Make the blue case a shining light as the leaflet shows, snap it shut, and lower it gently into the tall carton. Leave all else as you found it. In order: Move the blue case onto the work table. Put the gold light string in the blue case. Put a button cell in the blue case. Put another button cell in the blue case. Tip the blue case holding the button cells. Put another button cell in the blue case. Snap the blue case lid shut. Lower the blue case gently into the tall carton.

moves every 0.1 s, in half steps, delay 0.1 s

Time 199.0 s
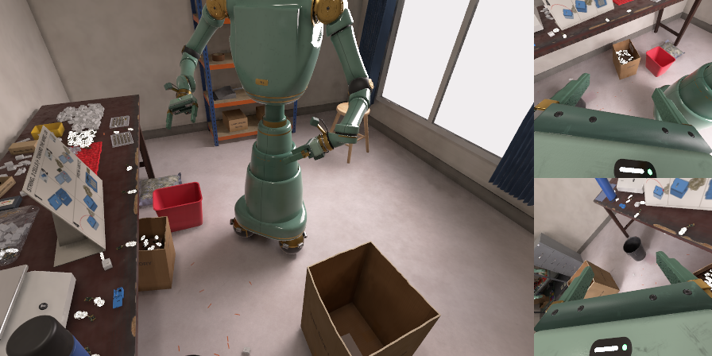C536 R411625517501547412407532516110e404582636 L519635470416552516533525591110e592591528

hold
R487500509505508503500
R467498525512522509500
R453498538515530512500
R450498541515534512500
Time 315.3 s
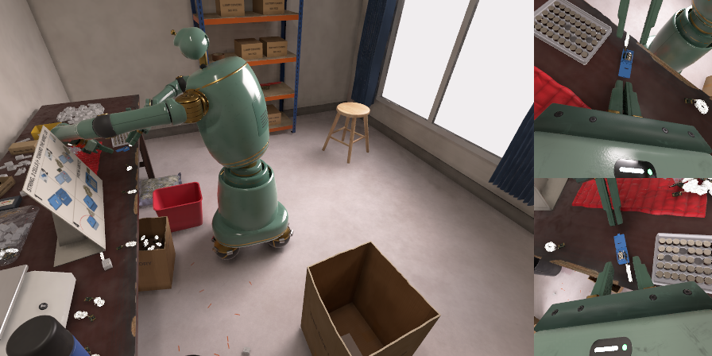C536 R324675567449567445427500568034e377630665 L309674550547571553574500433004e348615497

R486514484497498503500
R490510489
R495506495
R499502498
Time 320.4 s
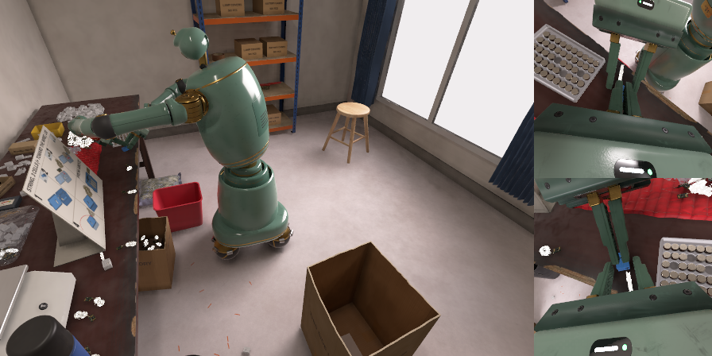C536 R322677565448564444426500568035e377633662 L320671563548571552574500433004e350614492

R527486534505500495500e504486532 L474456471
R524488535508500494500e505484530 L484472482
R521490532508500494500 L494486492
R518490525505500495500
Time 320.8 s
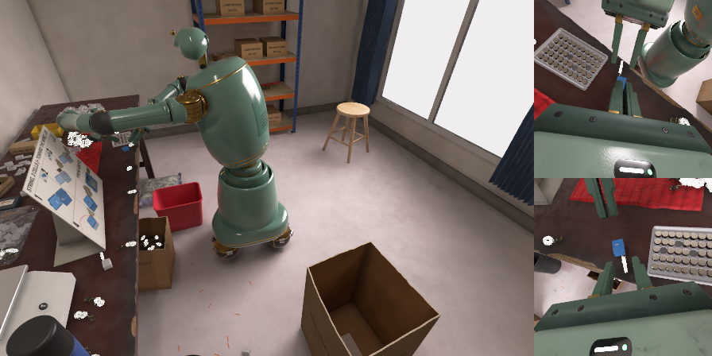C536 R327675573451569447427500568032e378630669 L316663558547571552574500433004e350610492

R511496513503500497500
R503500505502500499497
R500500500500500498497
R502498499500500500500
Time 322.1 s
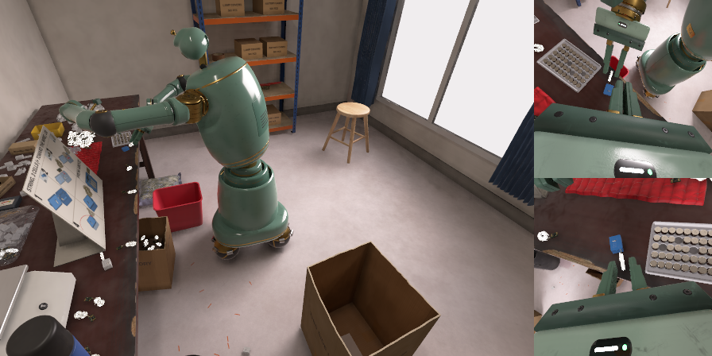C536 R326677572452571448426500567022e378629668 L326650556539571558583500444004e359604477

L568480484500474498500
R500498500 L542488490500486500500
L519496497500494500500
hold
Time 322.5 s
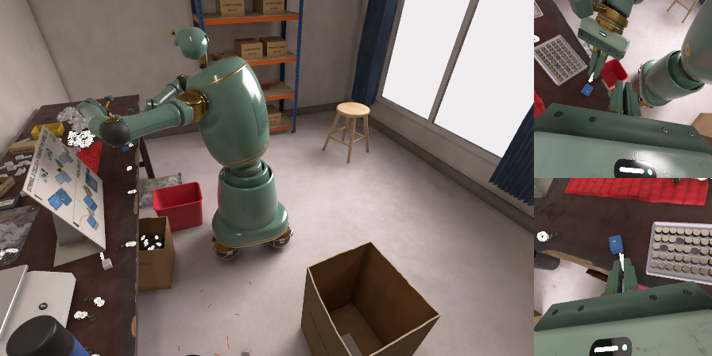C536 R326677572453571448426500567005e378629668 L340646552527571565592500462004e374605463

hold
hold
R502496500
R502492500
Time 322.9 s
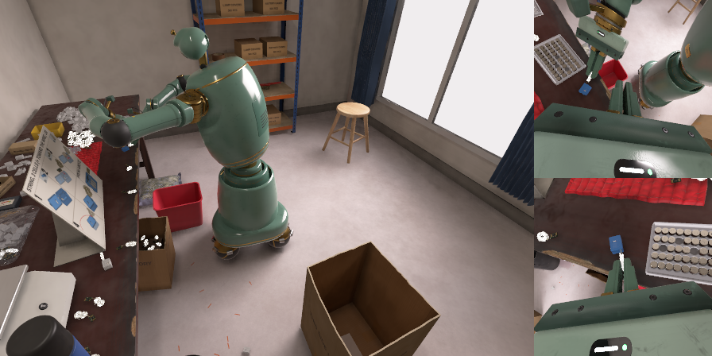C536 R326677572452571448426500567005e378629668 L341646552526571565593500462004e374606463

R502480500
R500466500
R500448500
R502432500
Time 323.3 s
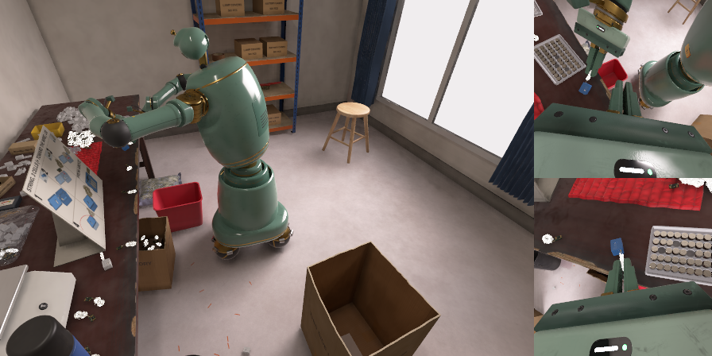C536 R326673572452571447426500567005e377627668 L341646552527571565593500462004e374606463

R502422500
R502418500
R505424505
R508432518500504498500
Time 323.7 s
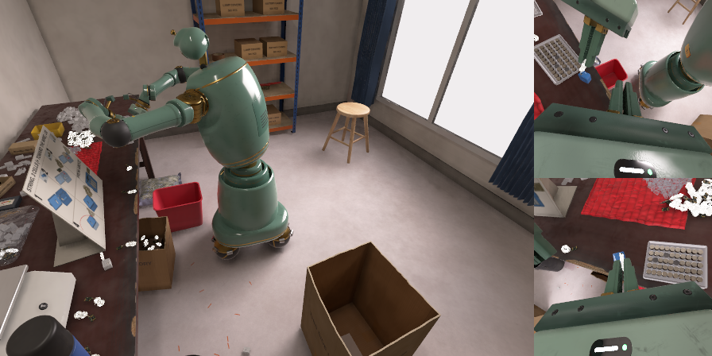C536 R326657573452571448426500567005e376616669 L341646552527571565593500462004e374606463

R516458550503508495500
R527482581504512491500
R533496599505514489500
R536500604507516487500
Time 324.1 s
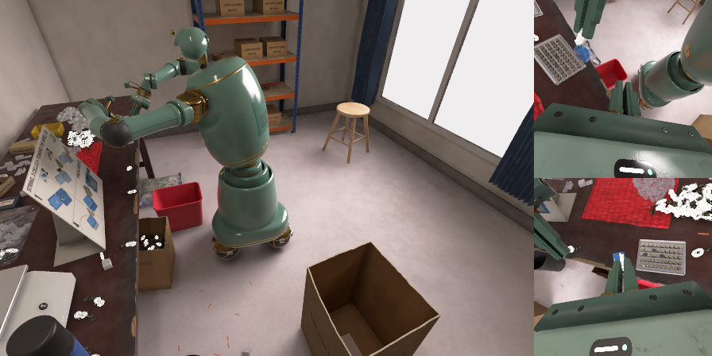C536 R330647583452573451430501571005e379607678 L341646552527571565593500462004e374606463

R537504604507516487500
R537504606507518487500
R535504606507518487500
R535504606507516487500
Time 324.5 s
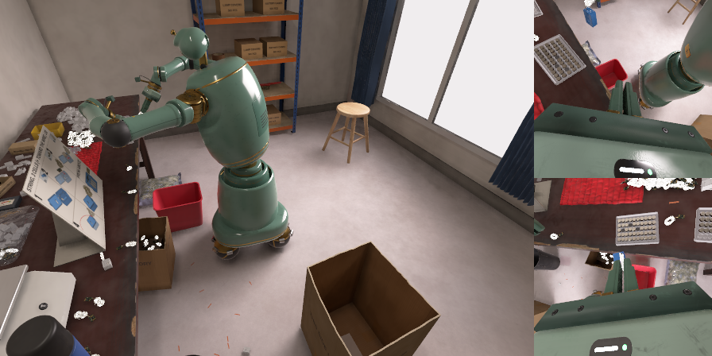C536 R337647605453579460440504580005e390604694 L341646552527571565593500462004e374606463

R537504606507516487500
R537502606507516487500
R537502606507516487500
R537504606507518487500
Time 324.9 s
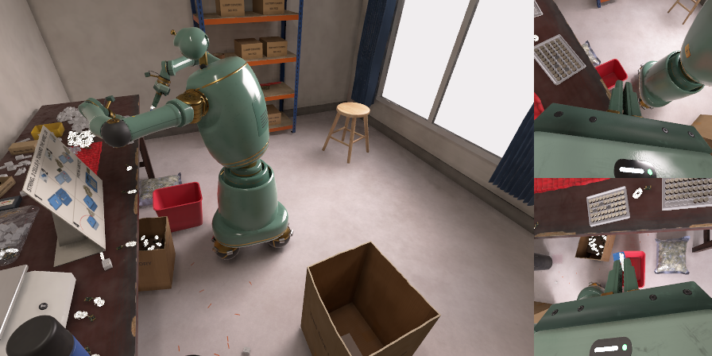C536 R345648628455584470450505587005e405602707 L341646552527571565593500462004e374606463

R537504608507518487500
R538502609507516487500
R539502607507516489500
R537502606505518489500
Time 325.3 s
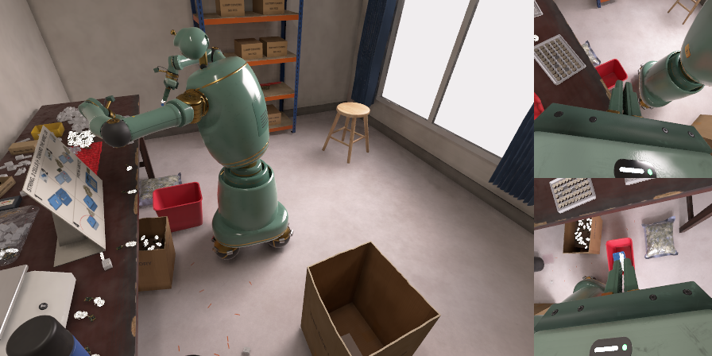C536 R353648651460589479462505592005e423602717 L341646552527571565593500462004e374606463

R537502606505518487500
R537502606507518487500
R538502609507516487500
R538502609507516487500
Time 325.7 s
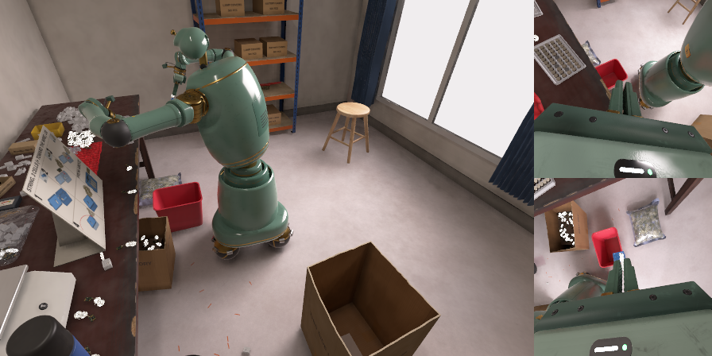C536 R361648674465593487474504597005e440605721 L341646552527571565593500462004e374606463

R537502606507518487500
R536502602507518487500
R530502578506512491500
R520502552503508495500
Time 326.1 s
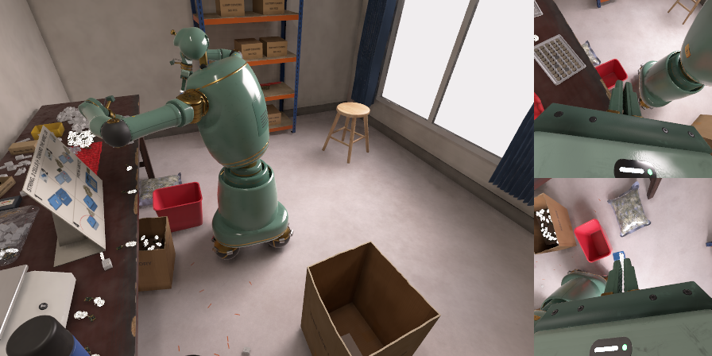C536 R369649696472596495487502599005e452607722 L341646552527571565593500462004e374606463

R510502527503504497500
hold
hold
hold
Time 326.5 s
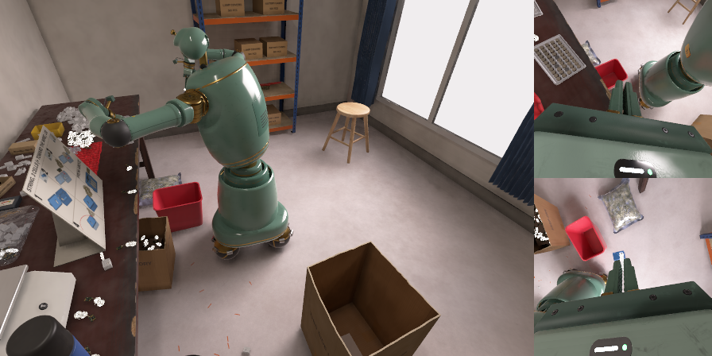C536 R372649703474597497490500599005e455607722 L341646552527571565593500462004e374606463

hold
hold
hold
hold
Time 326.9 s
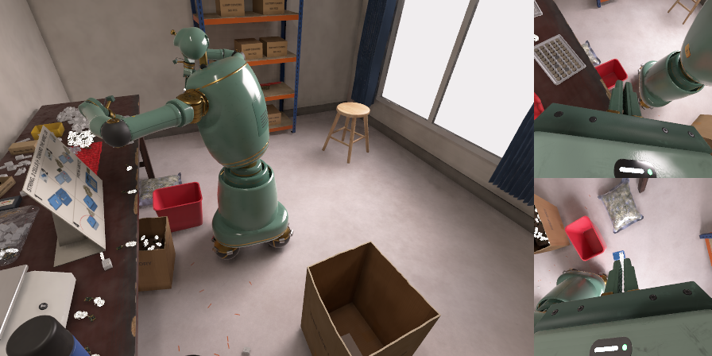C536 R372649703474597497490500599005e455607722 L341646552527571565593500462004e374606463

B499501504
B498503511
B496504519
B495506525
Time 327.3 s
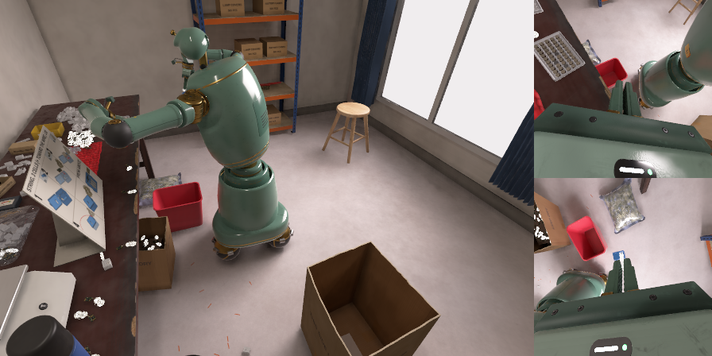C536 R369649700474597497488500599005e453607721 L342646549525571566593500464004e376606461

B493508531
B492510537
B491511544
B489512549
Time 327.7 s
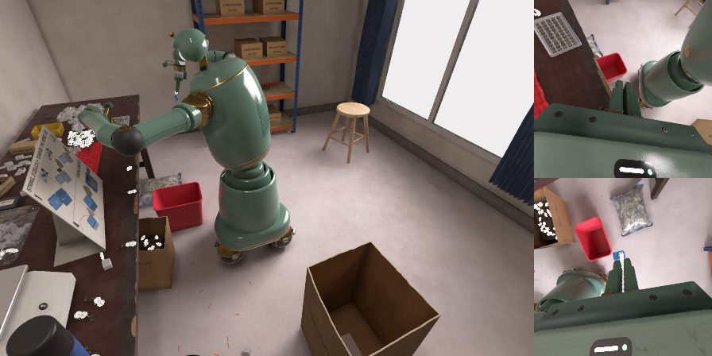C536 R360649685475597494478500597005e442607715 L348646531518571568597500474004e389606449

B488514555
B487515560
B486516564
B485517568
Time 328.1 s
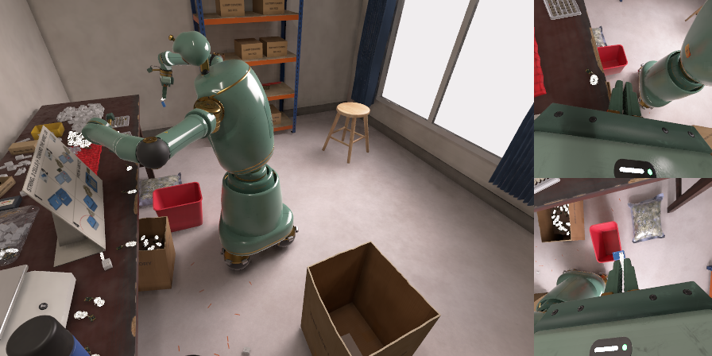C536 R346649657476597490461500592005e423607701 L361646504506571570600500491004e415606431

B484518572
B483519576
B482520579
B482520581
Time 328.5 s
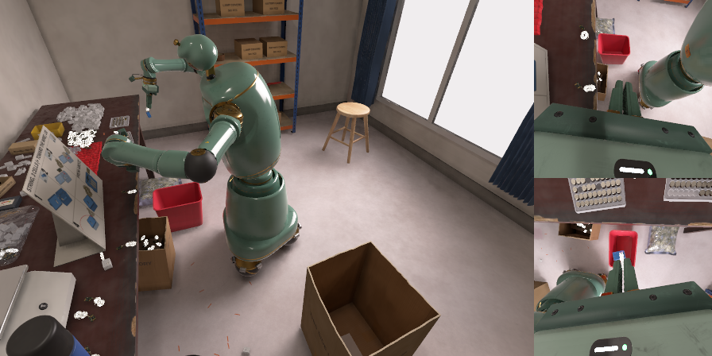C536 R337649618479597485442500581005e402607679 L385646472491571570599500513004e453606413

B482520583
B481521583
B481521585
B481521584
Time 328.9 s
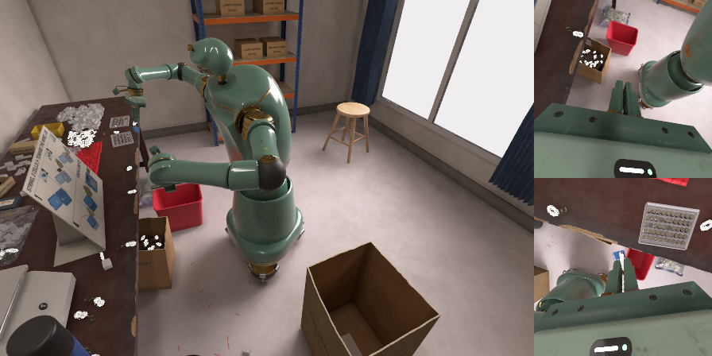C536 R337649573484597480423500564005e385607649 L420646444474571565593500538004e500606403

B481521584
B482520583
B482520581
B482520579
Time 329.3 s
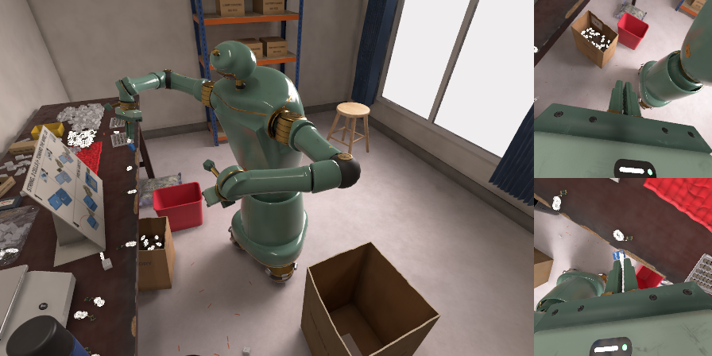C536 R348649529489597477410500543005e376607614 L461646425458571556580500560004e549606406

B483519576
B484518574
B485517570
B485516566
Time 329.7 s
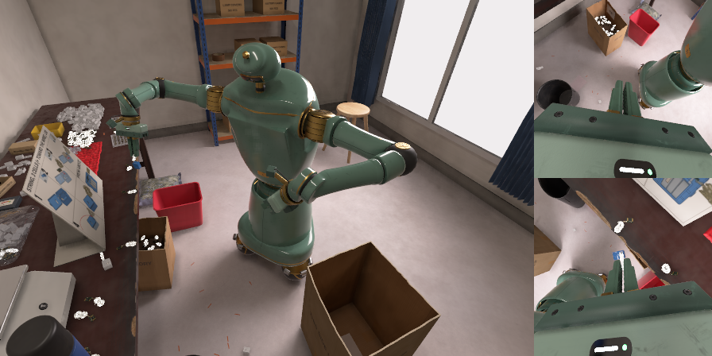C536 R368649493495597475402500521005e375607582 L502646417446571545564500577004e592606420

B486515561
B488514556
B489513551
B490512546
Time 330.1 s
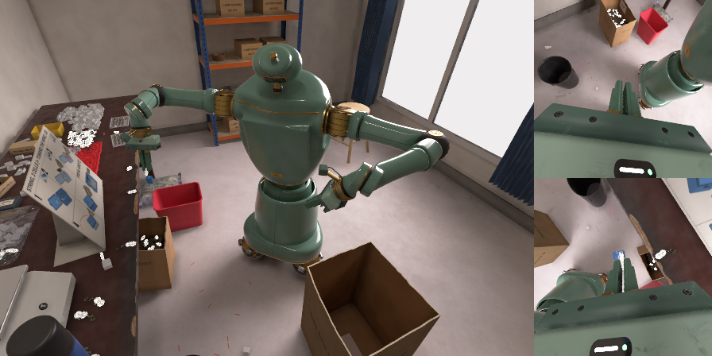C536 R388649468499597474400500503005e380607556 L534646418439571535549500587004e624606438

B492510540
B493509534
B494507527
B496505520
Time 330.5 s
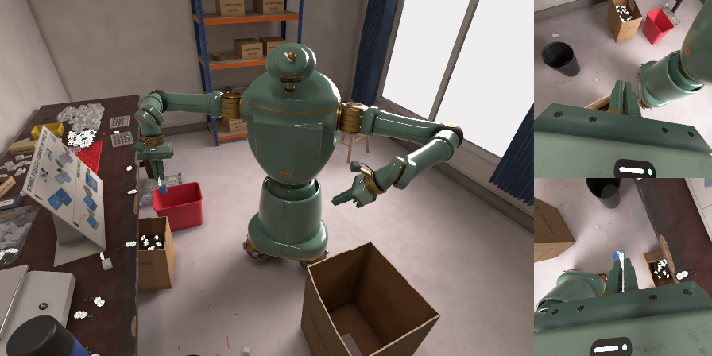C536 R404649455502597474400500491005e386607539 L554646422435571528539500592004e643606452

B497504514
B498502507
B500501504
B503502508
